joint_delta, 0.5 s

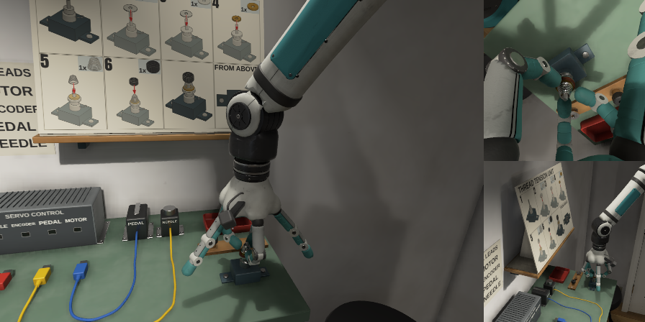R joints -60 42 99 0 39 35, 332 479 53, 0 0 -100, 91 42 0, 24, tips 0 -20 132, 107 -35 134, 12 16 133, -12 16 133, -105 -34 135. Torso joints 743. Camera -93 435 368, 94 13 -31, 16 -99 5

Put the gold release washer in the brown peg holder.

R500502498500500500499t500500500i505498496m500500500r500500500l493497494
